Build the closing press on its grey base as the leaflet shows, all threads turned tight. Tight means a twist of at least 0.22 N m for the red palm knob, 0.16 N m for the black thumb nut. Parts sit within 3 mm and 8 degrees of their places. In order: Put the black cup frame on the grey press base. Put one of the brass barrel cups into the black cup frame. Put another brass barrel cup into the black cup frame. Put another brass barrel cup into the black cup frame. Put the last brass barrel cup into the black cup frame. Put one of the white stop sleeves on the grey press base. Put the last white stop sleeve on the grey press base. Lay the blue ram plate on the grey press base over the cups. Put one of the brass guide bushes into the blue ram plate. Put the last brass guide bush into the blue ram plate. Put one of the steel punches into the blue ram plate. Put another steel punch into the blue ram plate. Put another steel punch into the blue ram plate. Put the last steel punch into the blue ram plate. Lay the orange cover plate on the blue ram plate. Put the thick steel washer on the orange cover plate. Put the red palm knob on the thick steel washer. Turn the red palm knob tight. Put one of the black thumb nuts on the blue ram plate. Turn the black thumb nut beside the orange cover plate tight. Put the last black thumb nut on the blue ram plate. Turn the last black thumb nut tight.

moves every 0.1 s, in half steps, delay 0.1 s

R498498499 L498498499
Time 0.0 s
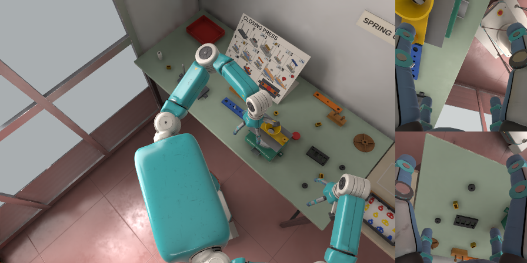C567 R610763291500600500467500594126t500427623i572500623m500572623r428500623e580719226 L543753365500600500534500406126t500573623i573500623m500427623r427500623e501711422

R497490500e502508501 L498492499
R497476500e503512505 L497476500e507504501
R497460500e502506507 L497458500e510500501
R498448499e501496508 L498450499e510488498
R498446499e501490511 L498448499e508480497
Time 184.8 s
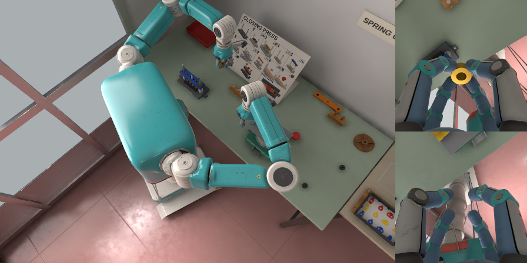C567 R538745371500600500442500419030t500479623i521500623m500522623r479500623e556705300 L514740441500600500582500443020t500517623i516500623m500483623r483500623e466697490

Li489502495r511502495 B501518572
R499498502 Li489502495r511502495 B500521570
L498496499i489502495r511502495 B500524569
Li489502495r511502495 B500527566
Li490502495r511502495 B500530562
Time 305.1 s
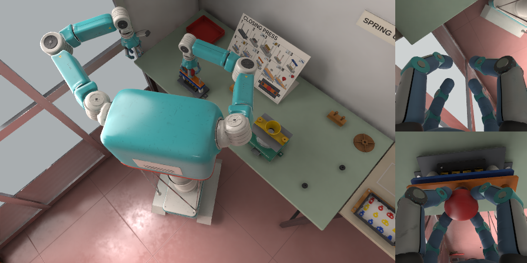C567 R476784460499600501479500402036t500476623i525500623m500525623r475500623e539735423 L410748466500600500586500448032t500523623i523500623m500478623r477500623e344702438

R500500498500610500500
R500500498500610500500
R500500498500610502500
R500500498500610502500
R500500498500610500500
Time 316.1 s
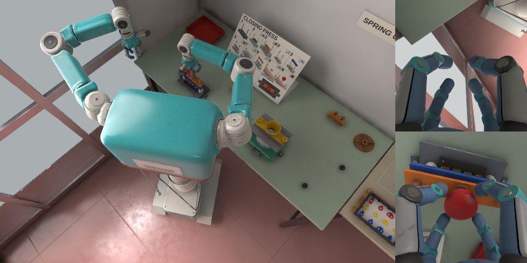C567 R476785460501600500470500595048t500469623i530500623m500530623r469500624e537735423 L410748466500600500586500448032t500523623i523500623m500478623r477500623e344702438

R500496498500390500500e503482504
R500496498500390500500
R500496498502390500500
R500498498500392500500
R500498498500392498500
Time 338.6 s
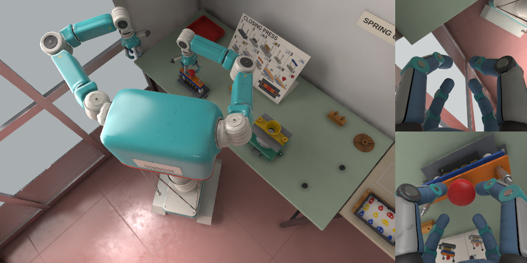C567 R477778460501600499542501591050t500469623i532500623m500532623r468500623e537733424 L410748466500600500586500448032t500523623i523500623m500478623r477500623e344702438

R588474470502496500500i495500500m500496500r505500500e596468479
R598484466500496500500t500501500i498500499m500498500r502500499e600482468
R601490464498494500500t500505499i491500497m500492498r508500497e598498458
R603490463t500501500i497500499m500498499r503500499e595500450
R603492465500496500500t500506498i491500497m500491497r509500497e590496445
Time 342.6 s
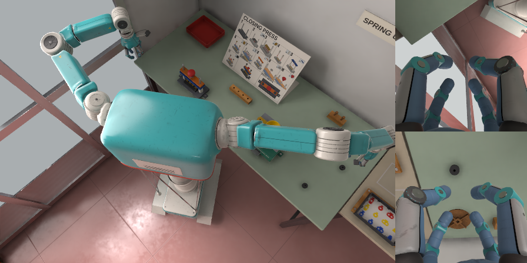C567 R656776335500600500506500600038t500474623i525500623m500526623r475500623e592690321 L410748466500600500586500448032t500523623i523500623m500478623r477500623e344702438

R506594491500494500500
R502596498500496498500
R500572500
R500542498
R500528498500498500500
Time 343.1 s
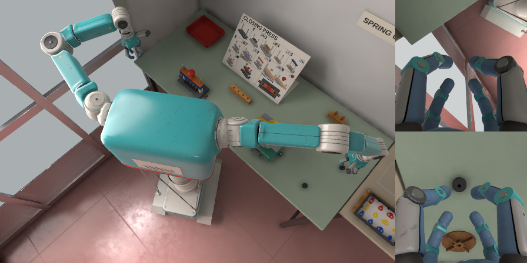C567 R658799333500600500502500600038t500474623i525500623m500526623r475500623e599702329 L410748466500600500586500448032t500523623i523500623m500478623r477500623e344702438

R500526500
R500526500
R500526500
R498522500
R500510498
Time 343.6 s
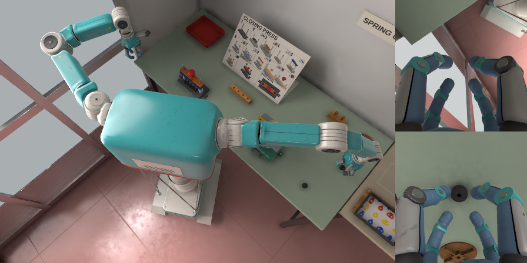C567 R657806333500600500501500600038t500474623i525500623m500526623r475500623e601707332 L410748466500600500586500448032t500523623i523500623m500478623r477500623e344702438

hold
hold
hold
hold
R502506500
R504514501
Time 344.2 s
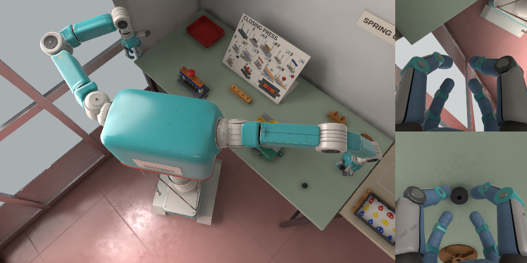C567 R658807333500600500501500600038t500474623i525500623m500526623r475500623e601708332 L410748466500600500586500448032t500523623i523500623m500478623r477500623e344702438

R504518499
R504518499
R500522500
R500514500
hold
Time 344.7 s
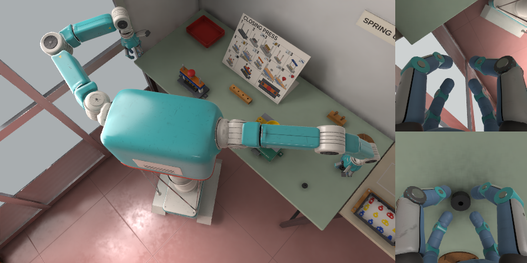C567 R658812333500600500501500600038t500474623i525500623m500526623r475500623e602713332 L410748466500600500586500448032t500523623i523500623m500478623r477500623e344702438

hold
hold
R500500498
Rt500505500i497500500m500496500r504500500
Rt500506500i496500500r505500500
Rt500506500i496500500m500496500r505500500
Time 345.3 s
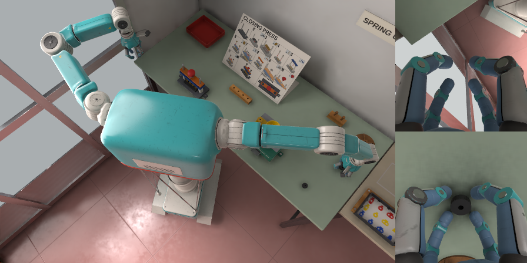C567 R658813333500600500501500600034t500476623i524500623m500524623r476500623e602714332 L410748466500600500586500448032t500523623i523500623m500478623r477500623e344702438

Rt500506500i496500500m500495500r505500500
Rt500506500i496500500r505500500
Rt500506500i496500500m500495500r505500500
Rt500506500i496500500m500495500r505500500
Rt500500499i496500500m500500499r501500500
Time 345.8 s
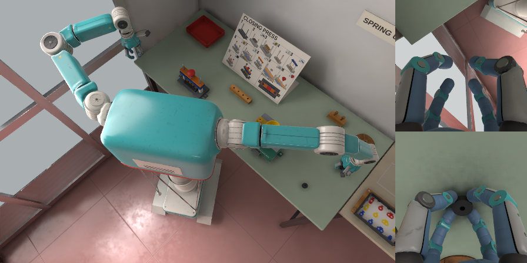C567 R658813333500600500501500600022t500484624i519500623m500520624r482500624e602714332 L410748466500600500586500448032t500523623i523500623m500478623r477500623e344702438

Rt500503498i498500499m500496498r503500498
Rt500507496i493500497m500491496r508500496
Rt500511495i489500494m500486494r513500493
Rt500511495i487500494m500485494r514500494
hold
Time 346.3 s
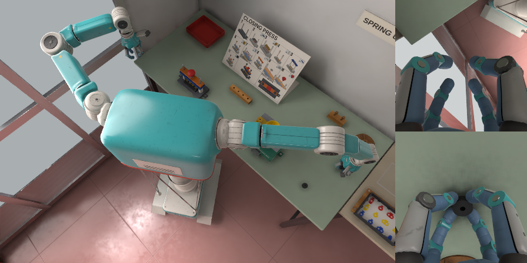C567 R658813333500600500501500600020t500486623i517500623m500519623r484500623e602714332 L410748466500600500586500448032t500523623i523500623m500478623r477500623e344702438

R502488498r513500494
R500476498m500485493
R500458500
R500450500
R500462498
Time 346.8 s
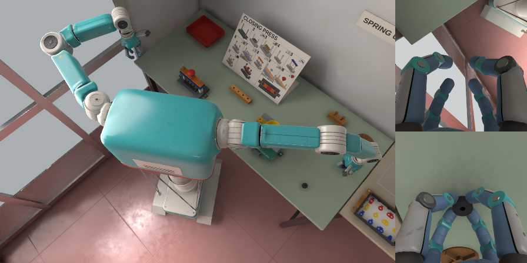C567 R659807333500600500501500600019t500486623i517500623m500518623r484500623e601711331 L410748466500600500586500448032t500523623i523500623m500478623r477500623e344702438

hold
hold
hold
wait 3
R500500500
hold
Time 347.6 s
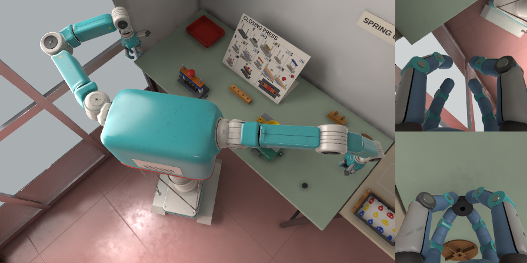C567 R658805333500600500501500600019t500486623i517500623m500518623r484500623e600707331 L410748466500600500586500448032t500523623i523500623m500478623r477500623e344702438

hold
hold
R498452500500484500500
R496412503500468500500
R482410515500462500500
R466438535500462500500
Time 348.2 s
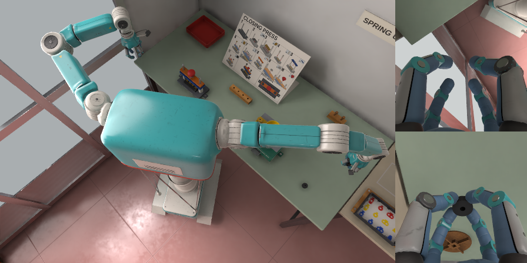C567 R658796334500600500490500599019t500486623i517500623m500518623r484500623e599701329 L410748466500600500586500448032t500523623i523500623m500478623r477500623e344702438

R449464556500462500500
R435482570500462500500
R429492578500462500500e482464503
R429494578500462502500
R426496576500462502500
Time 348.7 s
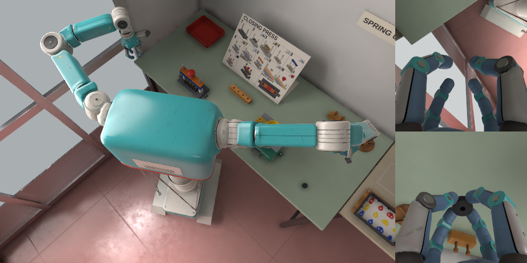C567 R644787349501600500455500589019t500486623i517500623m500518623r484500623e592687327 L410748466500600500586500448032t500523623i523500623m500478623r477500623e344702438

R427494578500462500500
R427494578500464500500
R429494578500464502500
R429494578500462502500
R429494578500462500500
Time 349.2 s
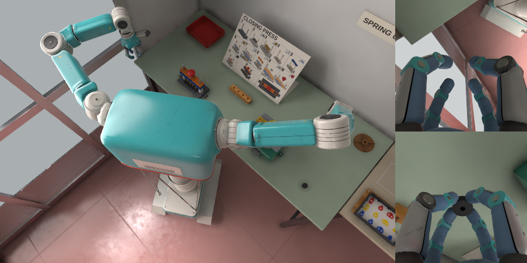C567 R625786371500600499427500569019t500486623i517500623m500518623r484500623e591684329 L410748466500600500586500448032t500523623i523500623m500478623r477500623e344702438

R426494576500462500500
R424494575500462502500
R424496573500462502500
R423496571500464500500
R421496567500464500500
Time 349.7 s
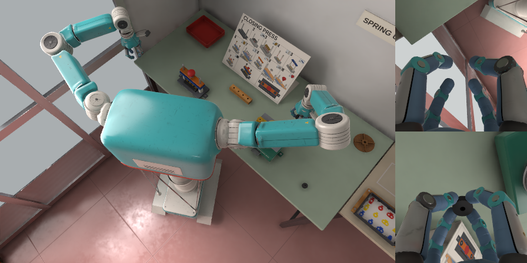C567 R605785391499600499408500539019t500486623i517500623m500518623r484500623e596692332 L410748466500600500586500448032t500523623i523500623m500478623r477500623e344702438

R416496566500462502500
R416496564500462502500
R414496562500462502500
R411498561500462500500
R411498561500462500500
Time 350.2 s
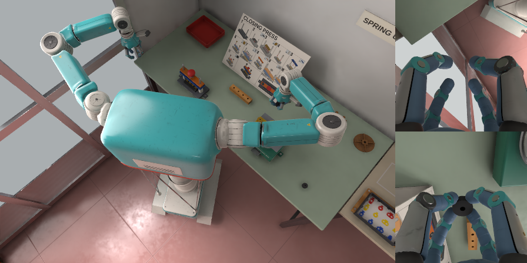C567 R582785409498600498400499504019t500486623i517500623m500518623r484500623e603713343 L410748466500600500586500448032t500523623i523500623m500478623r477500623e344702438

R413498560500464502500
R411496559500464502500
R411494557500462500500
R410492555500462500500
R408490553500462502500
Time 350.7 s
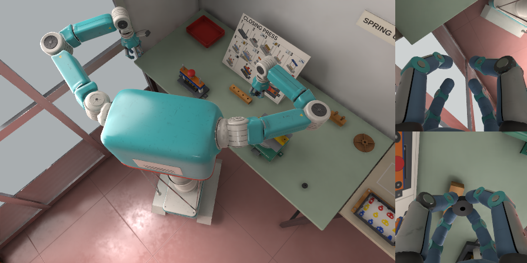C567 R558785426499600498405498470019t500486623i517500623m500518623r484500623e600732367 L410748466500600501586500448032t500523623i523500623m500478623r477500623e344702438

R408486551500462502500
R407482549500462502500
R407480547500462502500
R407478545500462502500
R406476543502464502500e435472581
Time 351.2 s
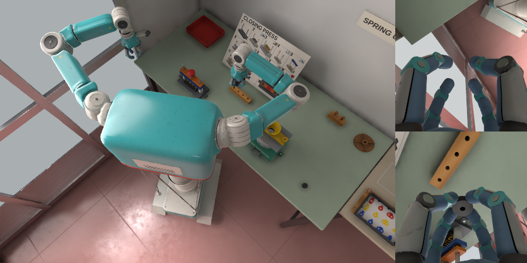C567 R533781440498600497421496438019t500486623i517500623m500518623r484500623e586738393 L410748466500600500586500448032t500523623i523500623m500478623r477500623e344702438

R406474543502464502500t500509496i488501494r513501494e432468575
R406474543500462502500e423476571
R404476544500462502500
R406474543500462502500
R406474541500462502500
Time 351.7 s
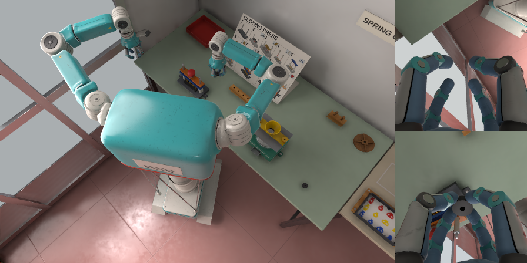C567 R508776453498600496448496415019t500486623i517500622m500518623r484500623e567732412 L410748466500600500586500448032t500523623i523500623m500478623r477500623e344702438

R406474541500464502500
R404474544502464502500
R404474544502462502500
R404474544500462502500
R408478541500464502500
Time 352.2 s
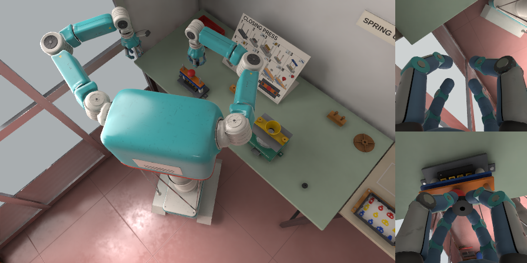C567 R482769465498600495480495402019t500486623i517500622m500518623r484500623e540726424 L410748466500600500586500448032t500523623i523500623m500478623r477500623e344702438

R424498532502470502500
R447520524502478502500
R473540511
R492548501
R500534498
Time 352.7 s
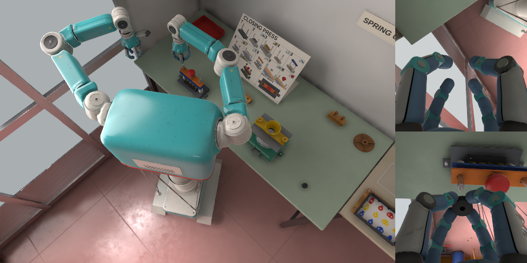C567 R465772473498600495504495400019t500486623i517500622m500518623r484500623e518724425 L410748466500600500586500448032t500523623i523500623m500478623r477500623e344702438

hold
hold
hold
hold
hold
R500500498
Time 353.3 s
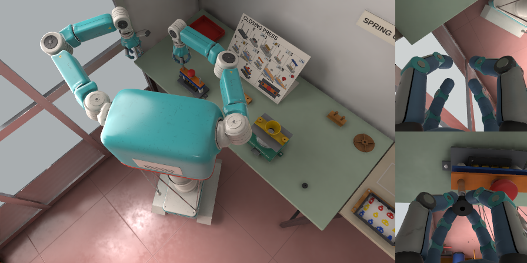C567 R465777473498600495504496400019t500486623i517500622m500518623r484500623e518727425 L410748466500600500586500448032t500523623i523500623m500478623r477500623e344702438

R502502500502498498500
R502502500
hold
hold
R498498498
R498500498502500500500
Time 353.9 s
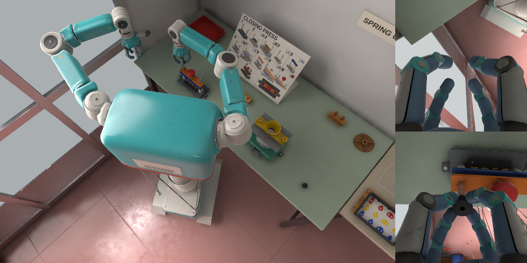C567 R465777473499600496504496400019t500486623i517500622m500518623r484500623e518727425 L410748466500600500586500448032t500523623i523500623m500478623r477500623e344702438

R500504498
R502508498
R500508498
R500506498
R500502498
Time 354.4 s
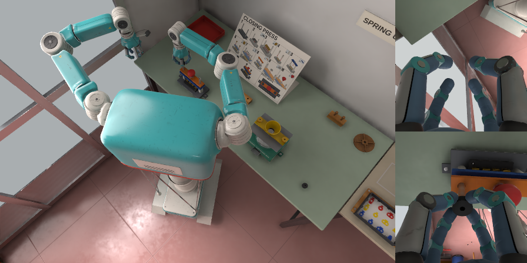C567 R465780473499600497505497400019t500486623i517500622m500518623r484500623e518728425 L410748466500600500586500448032t500523623i523500623m500478623r477500623e344702438

hold
hold
R500500500500544500500
R500500500500588502500
R500500498500608502500e512508500
R500500498500608500500
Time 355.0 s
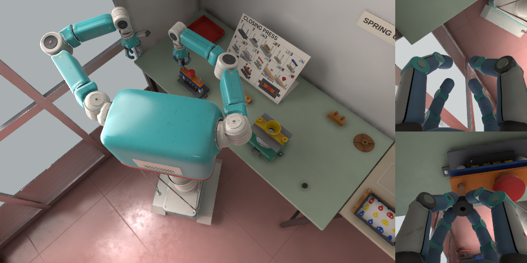C567 R465780473497600498465497406019t500486623i517500622m500518623r484500623e520729425 L410748466500600500586500448032t500523623i523500623m500478623r477500623e344702438

R498500498500608500500
R498500498500610500500
R498500498500610502500
R496500501500608502500e502506500
R496500501500608502500
